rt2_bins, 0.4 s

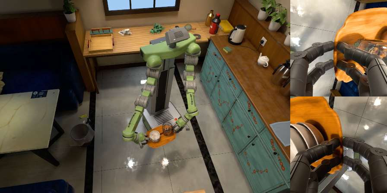R 517 -488 893, 3 59 -81, -4 -81 -59, 0, tips 19 -3 145, 18 13 145, -18 13 145, -18 -3 144. L 539 -237 893, -2 -58 -82, -4 -82 58, 0, tips 18 3 144, 18 -14 145, -18 -13 145, -18 3 144. Base. Camera 1132 -797 2312, -57 28 -77, 44 90 0

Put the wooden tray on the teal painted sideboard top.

0 128 128 128 128 128 128 255 128 128 128 128 128 128 128 128 128 128 128 128 128 128 128 128 128 128 255 128 128 128 128 128 128 128 128 128 128 128 128 143 217 178
